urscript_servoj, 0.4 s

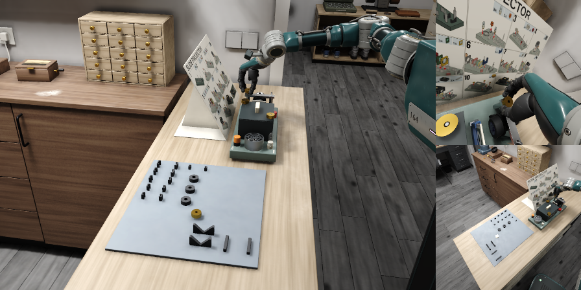R joints 100 104 -109 96 53 -60 64, 382 -642 126, 1 1 -100, 51 -86 0, 21, tips 15 28 124, 24 61 126, 6 66 126, -10 43 56, -22 42 51. Torso joints 770. Base. Camera 673 781 695, -11 -87 -49, -99 12 2
servoj([1.7524, 1.8092, -1.9071, 1.6824, 0.9310, -1.0532, 1.1197])
rq_move(200)
set_thumb([0.015, 0.028, 0.124])
set_index([0.024, 0.061, 0.126])
set_middle([0.006, 0.066, 0.126])
set_ring([-0.010, 0.043, 0.056])
set_little([-0.022, 0.042, 0.051])
set_torso([0.770])
set_base([0.000, 0.000, 0.0000])

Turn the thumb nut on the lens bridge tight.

rq_move(167)
set_thumb([0.015, 0.023, 0.124])
set_index([0.024, 0.071, 0.126])
set_middle([0.006, 0.071, 0.126])
set_ring([-0.010, 0.040, 0.062])
set_little([-0.022, 0.041, 0.054])
set_base([0.000, 0.000, -0.0004])
